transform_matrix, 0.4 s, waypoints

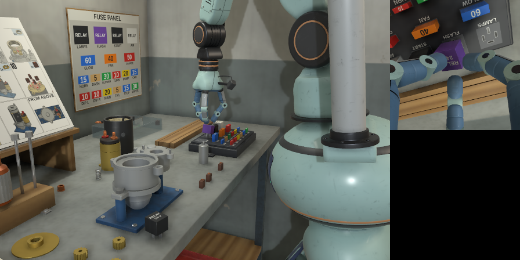R 312 -146 87, 1 -1 -100, 76 65 0, 19, tips 0 -18 145, 15 9 144, -15 9 144. Base. Camera -97 827 329, 41 -88 -26, -91 -42 0
matrix: -0.652 0.759 0.007 0.312 0.759 0.652 -0.005 -0.146 -0.009 0.002 -1.000 0.087; gripper: 0.019; thumb: 0.000 -0.018 0.145; index: 0.015 0.009 0.144; middle: -0.015 0.009 0.144
base: 0.000 0.000 0.000

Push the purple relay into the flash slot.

matrix: -0.652 0.758 0.007 0.311 0.758 0.652 -0.005 -0.146 -0.008 0.002 -1.000 0.087; gripper: 0.000; thumb: 0.000 0.000 0.138; index: -0.005 -0.003 0.134; middle: 0.005 -0.003 0.133
